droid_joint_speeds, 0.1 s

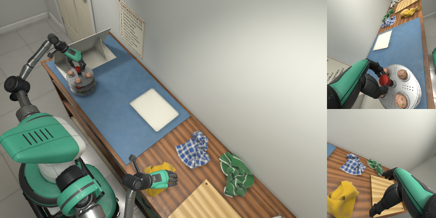R joints 106 99 -49 134 -102 97 -127, 379 -387 304, 21 -11 -97, 88 -41 24, 96, tips 15 -12 123, 21 106 124, 4 106 125, -13 107 122, -28 104 102. L joints 67 88 -30 82 115 -94 -49, 439 489 221, 1 0 -100, -64 77 -1, 30, tips 15 -24 124, 24 -69 125, 6 -69 125, -10 -42 56, -22 -42 51. Torso joints 207. Base. Camera 116 -484 1354, 42 31 -85, 74 -65 13

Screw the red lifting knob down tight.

[0.01, -0.04, 0.02, -0.04, 0.00, 0.04, -0.01, 0.00, 0.000, 0.000, 0.000, 0.000, 0.000, 0.000, 0.000, 0.000, 0.000, 0.000, 0.000, 0.000, 0.000, 0.000, 0.000, -0.08, 0.81, -0.33, 0.84, -0.20, 1.14, 1.72, 0.65, 0.008, 0.027, 0.002, 0.003, -0.015, 0.002, 0.000, 0.000, 0.000, 0.000, 0.000, 0.000, 0.000, 0.000, 0.000, -0.011, 0.000, 0.000, 0.00]
